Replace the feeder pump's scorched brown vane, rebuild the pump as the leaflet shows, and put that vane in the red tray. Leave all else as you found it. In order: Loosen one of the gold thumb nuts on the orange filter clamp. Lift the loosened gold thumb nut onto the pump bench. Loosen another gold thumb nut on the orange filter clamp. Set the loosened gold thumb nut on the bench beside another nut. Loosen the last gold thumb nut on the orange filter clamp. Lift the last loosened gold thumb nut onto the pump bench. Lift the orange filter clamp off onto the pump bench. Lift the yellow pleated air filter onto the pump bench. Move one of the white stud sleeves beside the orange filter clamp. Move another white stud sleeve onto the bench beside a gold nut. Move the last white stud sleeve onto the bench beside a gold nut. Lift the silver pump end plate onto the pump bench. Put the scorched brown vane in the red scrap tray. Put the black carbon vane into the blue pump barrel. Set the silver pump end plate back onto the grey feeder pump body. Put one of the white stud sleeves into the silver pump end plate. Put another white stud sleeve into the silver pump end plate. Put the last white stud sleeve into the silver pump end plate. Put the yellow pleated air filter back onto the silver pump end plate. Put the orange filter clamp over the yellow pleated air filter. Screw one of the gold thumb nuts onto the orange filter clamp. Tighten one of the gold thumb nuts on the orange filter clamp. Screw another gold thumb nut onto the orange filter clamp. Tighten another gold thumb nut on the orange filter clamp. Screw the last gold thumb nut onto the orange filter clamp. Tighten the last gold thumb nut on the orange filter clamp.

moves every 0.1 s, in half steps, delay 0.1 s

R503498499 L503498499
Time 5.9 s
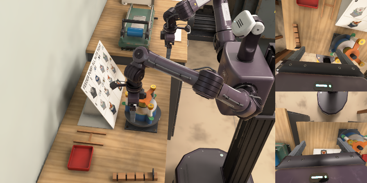C541 R551739606500600500499500400110e614667650 L507750504500600501502499600110e574679470

R503496499 L503496499
R503490499e495490497 L503492499e497494505
R503482499e494482498 L503484499e496484502
R503474499e494474498 L503474499e496476502
R503468499e495466497 L504468498e495470504
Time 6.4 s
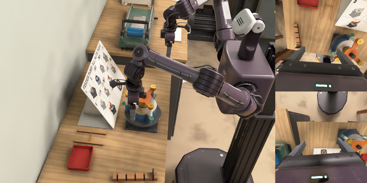C541 R551736606500600500499500400110e614665650 L507747504500600501502499600110e574676470

R501460498e495460497 L503460499e497464505
R501454498e496456495 L503452499e496460507
R503446499e498454492 L503446499e497458508
R503448499e497456493 L503450499e497458508
R503458499e495458497 L503458499e497460505
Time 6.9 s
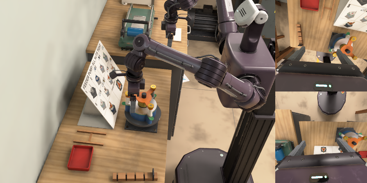C541 R551723606500600500499500400110e615654649 L507735504500600501502499600110e575666470

R503458499e495458497 L503458499e497460505
R503460499e494460498 L501460498e497462505
R504460498e495460497 L501458498e497462505
R504462498e495460497 L503460499e495464504
R503458499e495458497 L503458499e495462504
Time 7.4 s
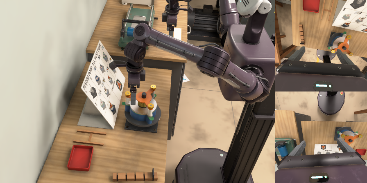C541 R551712606500600500499500400110e615643649 L507723504500600501502499600110e575654470

R503456499e495458497 L504458498e497460505
R503458499e495458497 L503460499e497462505
R503462499e494460498 L503462499e495464504
R503458499e495458497 L503458499e497462505
R503458499e495458497 L503458499e497462505
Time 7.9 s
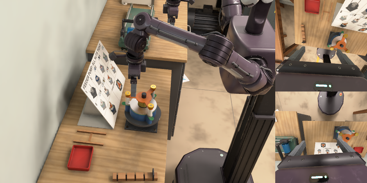C541 R551701606500600500499500400110e615631649 L507712504500600501502499600110e575643470

R503458499e495458497 L503458499e497462505
R503460499e492460497 L504460498e495462504
R503458499e492460497 L504458498e497462505
R501458498e495458497 L503458499e496462507
R502458497e496458495 L503458499e496462507
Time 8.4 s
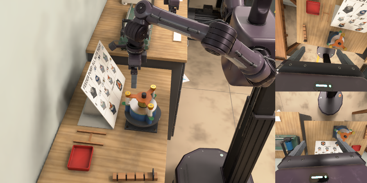C541 R551689606500600500499500400110e615620649 L507700504500600501502499600110e575631470

R504458498e495458497 L503458499e497462505
R503460499e494460498 L503460499e495462504
R503460499e494458498 L503460499e495462504
R503458499e495458497 L504458501e497460505
R503456499e495458497 L506456499e497460505
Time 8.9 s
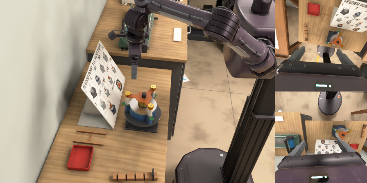C541 R551678606500600500499500400110e615609649 L507689504500600501502499600110e575620470

R503456499e495458497 L504458498e497462505
R504458498e495458497 L503460499e496462507
R504464498e494460498 L503464499e494464506
R503472499e492464502 L503470499e494466501
R503480499e492474502 L503480499e494476501
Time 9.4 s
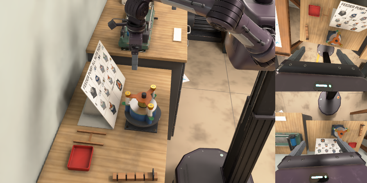C541 R551667606500600500499500400110e615597649 L507678504500600501502499600110e575608470

R503486499e494486498 L504488498e495488504
hold
hold
L516498491e509494494
L529496478e522484481
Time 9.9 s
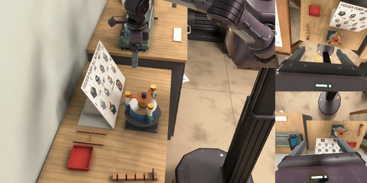C541 R551665606500600500499500400110e614594650 L507677503500600501502499600110e574605470

L546496463e539478466
L562498450e550484449
L571498444e551496438
L573498440e552504436
L571498439e554508437
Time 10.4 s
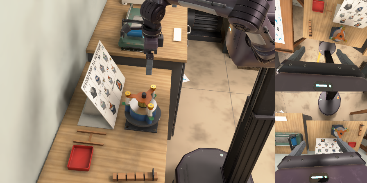C541 R551665606500600500499500400110e614594650 L522676492500600501502499600110e587601456

L570500441e553512442
L565500449e552514451
L558498457e548510464
L543496468e535502480
L527498482e520498492
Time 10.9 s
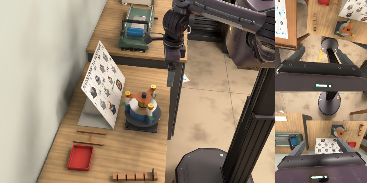C541 R551665606500600500499500400110e614594650 L539676477500600501502499600110e603604440

L513498494e507498500
L504498501
hold
hold
hold
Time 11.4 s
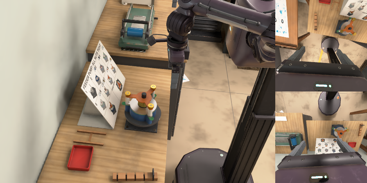C541 R551665606500600500499500400110e614594650 L541676476500600501502499600110e606604439

hold
L504496501
L507496500
hold
hold
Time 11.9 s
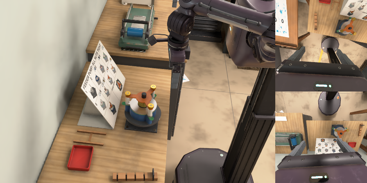C541 R551665606500600500499500400110e614594650 L542676475500600501502499600110e607604439

hold
R503500502
R503500507499502502500
R500498514499504502500
R499498523499506504500
R498500532499510504500e515502510
R498500539499512504500e519502510
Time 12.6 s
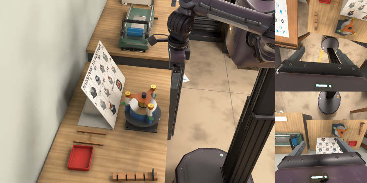C541 R550665609498600500496500400110e615595652 L542676475500600501502499600110e607604439

R496500545498514506500e522508514
R499504552496516507500e526514519
R500506558496518507500e528518523
R502510562496518507500e528522526
R503516564494518508500e532526528
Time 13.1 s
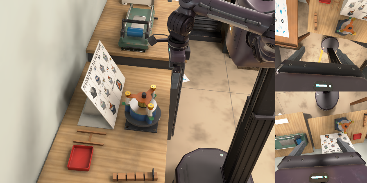C541 R549666622493600497482496402110e623598657 L542676475500600501502499600110e607604439

R507522565494520508500e533530529
R511528563494520506500e532534528
R512534558492520504500e529538529
R512542554491518503500e528544530
R513552545491516503500e525550531
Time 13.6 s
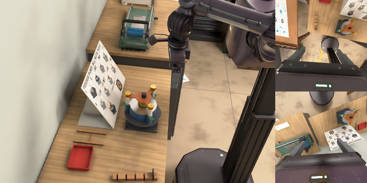C541 R551673639486599492464487408110e633608666 L542676476500600501502499600110e607604439

R515558536489516502500e521554530
R514564526487514501500e514558529
R513570513488510499500e507562526
R513576499489506498500e498566525
R510576485491504496500e492564523
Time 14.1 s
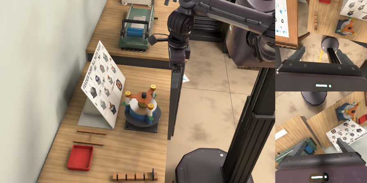C541 R553691649483597482452476415110e639624674 L542676476500600501502499600110e607604439

R506576473491500496500e484564521
R504576462491496496500e478566519
R503574452493494496500e470564516
R505570446495490497500e462564511
R504564440496486495500e457558510
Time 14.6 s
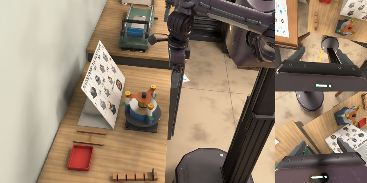C541 R554712641487595473452470417110e635641679 L542676476500600501502499600110e607604439

R503558437498484496500e450546503
R508556438501484496500e450542500
R507548440504482498500e446538498
R509544446507480497500e446532495
R510540452508480498500e445520492
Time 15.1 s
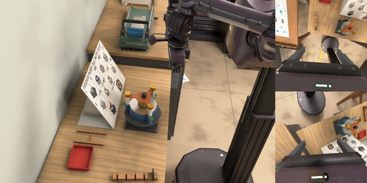C541 R555729624495596471464471411110e622654680 L542676476500600500502500600110e607604438

R510534456510480499500e446510491
R510530463512480501500e447506489
R512528472512482501500e448498487
R512524479512482501500e456496487
R509520487513482502500e455496485
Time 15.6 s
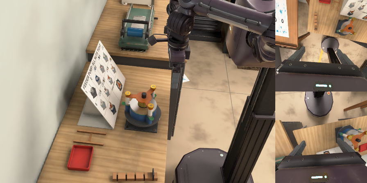C541 R557739613501598480482481404110e608657677 L542676476500600501502499600110e607604439

R510520492513484502500e458494484
R507516497513486502500e463486487
R507512500512488503500e467488485
R506508502511488502500e473488490
R504506505509490501500e478490490
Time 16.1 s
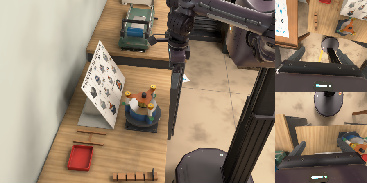C541 R559744611501600493497493400110e598654674 L542676475500600501502499600110e607604439

R504504505508494503500
R504504505506496502500
R503502502504496501500e486494493
R502500501e489492495
R502500501
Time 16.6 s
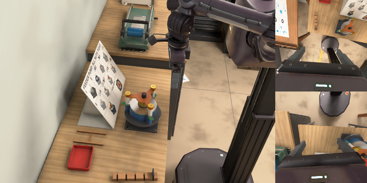C541 R559746612500600500503500400110e595652672 L542676476500600501502499600110e607604438

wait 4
R503498499
hold
R504498501
hold
R503498499
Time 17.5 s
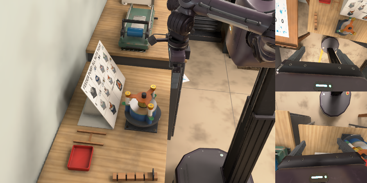C541 R559746612500600500504500400110e595652672 L542676475500600501502499600110e607604439

hold
B500501500
B502506502
B506516506
B511527509
B514537512
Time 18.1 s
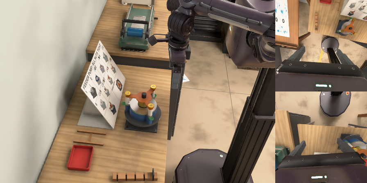C541 R558746610500600499504499400110e592652668 L542675473500600500501500600110e607604435

B517545515
B519551518
B521556519
B521558519
B521557519
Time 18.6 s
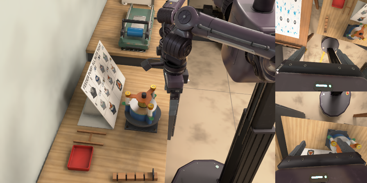C541 R544746577500600500511500401110e575652639 L536676439500600501495499600110e604604407

B520555519
B519551518
B517546515
B515538513
B512529510
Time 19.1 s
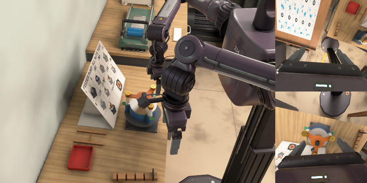C541 R532746540500600500517500402110e559652604 L533676402500600501488499599110e603604375

B507519506
B503509502
hold
hold
hold
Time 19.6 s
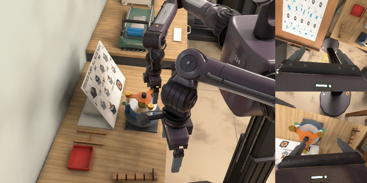C541 R529746528500600500519500402110e555652594 L533676391500600501486499599110e603604365

hold
hold
hold
hold
hold
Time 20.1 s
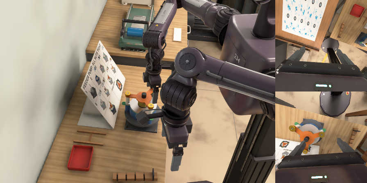C541 R528746529500600500519500402110e554652593 L533676391500600501486499599110e603604365

hold
R502514501500500500460
R501532498500500500460
R502550497500498500460
R503562495
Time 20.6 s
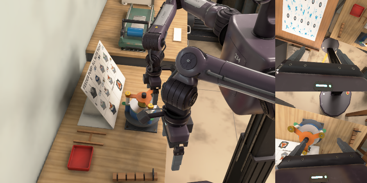C541 R529749529500600500519500402110e553653593 L533676391500600501486499599110e603604365

R504562498
R503552499499500502460
R504536501499500502460
R504522501500500500470
R502512501
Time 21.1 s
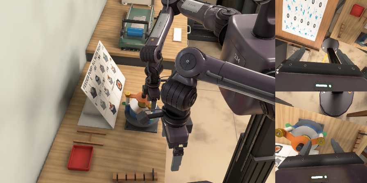C541 R529764528500600500520500402060e550659590 L533676391500600501486499599110e603604365

hold
hold
hold
R503498499500500500460
R503498499500500500460
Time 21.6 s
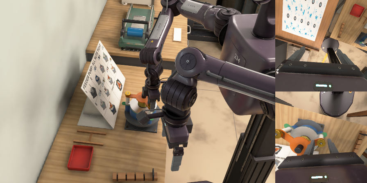C541 R529766528500600500520500402037e550660589 L533676391500600501486499599110e603604365

R502498501499500502470
hold
R503498499500494500500
R503498499500454500500e489490491
R501498498499412502500
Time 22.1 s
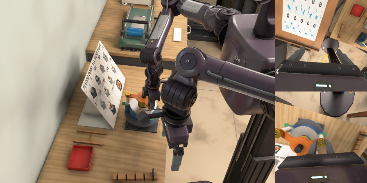C541 R529766528500600500527500404028e550660589 L533676391500600501486499599110e603604365

R501498498499396502500
R501498498499394502500e492486494
R501498498499392502500
R501498498500392500500
R501498498500394500500
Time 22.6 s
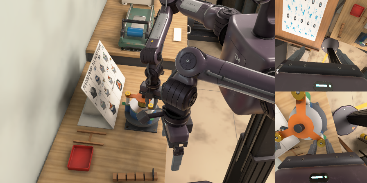C541 R529766528500600500596500471028e548656588 L533676391500600501486500599110e603604365

R502498497500394500500
R502498497500394500500
R502498497500392500500
R504498498498392499500e502506501
R504498498498394499500
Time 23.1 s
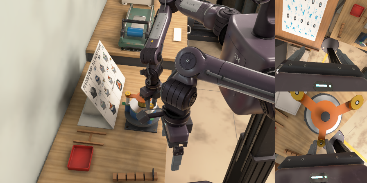C541 R529766528500600500574500567028e547654587 L533676391500600501486499599110e603604365

R504498498500394500500
R504498498500392500500
R504498498498392499500e500504500
R504498498498392499500
R503498499500392500500
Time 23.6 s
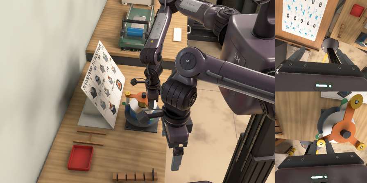C541 R529766528500600500481500598028e547655587 L533676391500600501486499599110e603604365

R503498499500394500500e500506500
R503498499498394499500
R503496499498394499500
R503496499498392499500e500500500
R503496499498392499500
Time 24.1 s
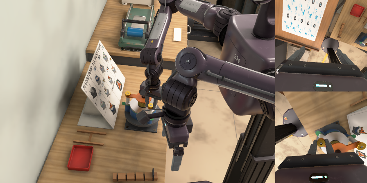C541 R529766528500600501406500534028e547655587 L533676391500600501486499599110e603604365

R502496501500394500500
R502496501500402500500
R502496501500438500500
hold
hold
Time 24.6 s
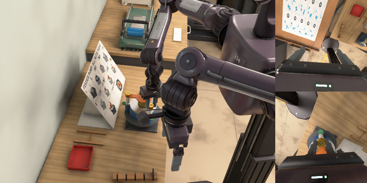C541 R529766528500600500410500457028e547654587 L533676391500600501486499599110e603604365

hold
R502496501500500500514
R502496501500500500510
hold
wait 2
R503500499
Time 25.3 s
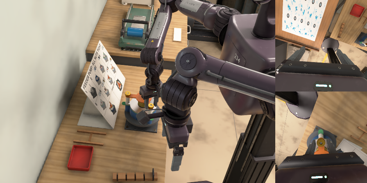C541 R529765528500600500410500457038e547654587 L533676391500600501486499599110e603604365

R503500499500524500500
R502500501500568500500
R502500501500598500500
R503500502500606500500e502508501
R503498502500608500500
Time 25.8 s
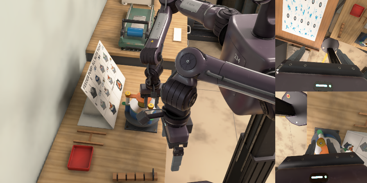C541 R529765528500600501400500500038e548656587 L533676391500600501486499599110e603604365

R503498499500608500500
R503500499500608500500
R502498501500606500500
R502498501500606500500e502506501
R502500501500606500500
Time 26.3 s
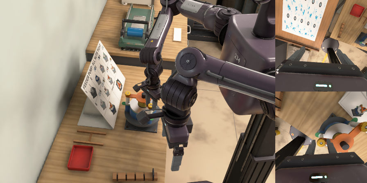C541 R529765528501600500449500586038e550659589 L533676391500600501486499599110e603604365

R503500499500606500500
R503498499500608500500
R503498499502608501500
R502500501502606501500e498506496
R503500499500606500500
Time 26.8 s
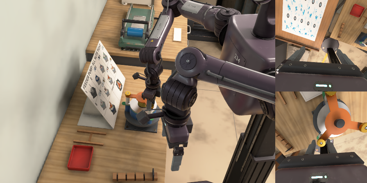C541 R529765528500600500548500588038e551662590 L533676391500600501486499599110e603604365

R503498499500608500500
R502498501500608500500
R502498501500606500500e500502500
R502500501500606500500
R501500498500606500500
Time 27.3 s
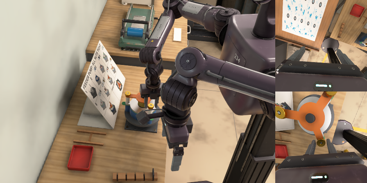C541 R529765528500600500600500504038e552663591 L533676391500600501486499599110e603604365

R502500501500608500500
R502498501500608500500
R503498499500606500500
R502498501500606500500e498502499
R502500501500582500500
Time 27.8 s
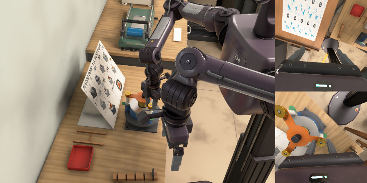C541 R529765528500600500555500416038e554666591 L533676391500600501486499599110e603604365

R503498499500538500500
R503498499
hold
R502500501500500500500
R502500501500500500462
hold
